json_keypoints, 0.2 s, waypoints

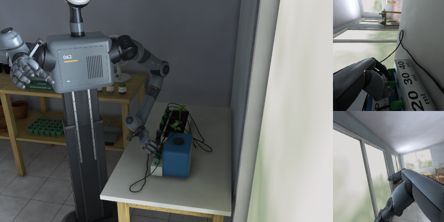R 504 -207 637, 72 51 -47, 69 -58 44, 96, tips 17 -13 122, 29 106 123, 6 107 125, -18 107 121. L 269 302 85, 46 66 -60, -88 44 -19, 6, tips 16 -31 123, 25 -64 125, 6 -44 67, -13 -42 60. Base. Camera 1576 -243 997, -82 37 -43, 41 91 1
{"right": {"points": [417.7, -267.5, 693.3, 464.3, -173.4, 611.2, 544.4, -240.3, 661.9], "thumb": [16.8, -12.7, 121.9], "index": [29.1, 106.0, 123.5], "middle": [5.6, 107.0, 124.6], "ring": [-18.0, 106.8, 121.1]}, "left": {"points": [214.0, 222.7, 156.5, 257.4, 307.2, 82.1, 280.2, 295.9, 87.0], "thumb": [15.5, -31.2, 123.0], "index": [25.0, -63.7, 125.0], "middle": [5.6, -43.6, 67.4], "ring": [-13.4, -41.6, 59.9]}, "base": [0.0, 0.0, 0.000]}

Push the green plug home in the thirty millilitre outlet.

{"right": {"points": [418.1, -268.1, 694.0, 464.7, -174.0, 611.9, 544.7, -240.9, 662.5]}, "left": {"points": [212.8, 227.2, 166.6, 263.3, 308.9, 93.9, 281.3, 299.9, 99.2], "thumb": [16.5, -35.3, 124.0], "index": [24.0, -58.6, 125.0], "middle": [5.6, -43.6, 75.2], "ring": [-13.5, -40.3, 66.5]}}
